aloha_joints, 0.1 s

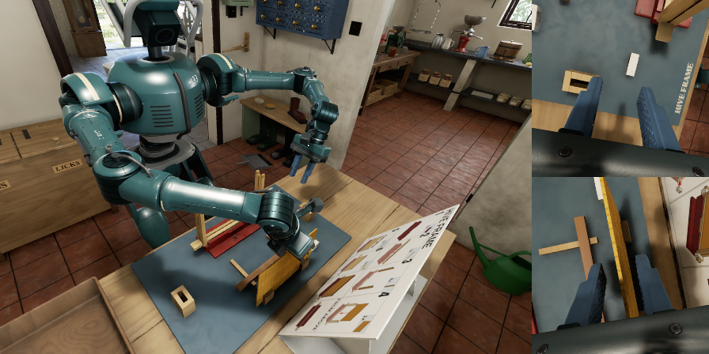R joints 87 13 -89 47 -71 72 -56, 622 -38 127, 3 45 -89, 100 -6 0, 30. L joints 93 50 -91 98 -73 77 -48, 474 175 161, -3 -35 -94, -100 7 0, 35. Torso joints 348. Base. Camera 811 -415 648, -50 63 -60, 75 66 7
[1.616, 0.880, -1.591, 1.708, -1.274, 1.341, -0.844, 0.32, 1.511, 0.231, -1.550, 0.817, -1.234, 1.264, -0.986, 0.28, 0.348, 0.000, 0.000, 0.000]

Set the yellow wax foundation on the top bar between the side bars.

[1.612, 0.880, -1.588, 1.707, -1.275, 1.343, -0.849, 0.32, 1.506, 0.231, -1.552, 0.820, -1.236, 1.257, -0.983, 0.28, 0.348, 0.000, 0.000, 0.000]
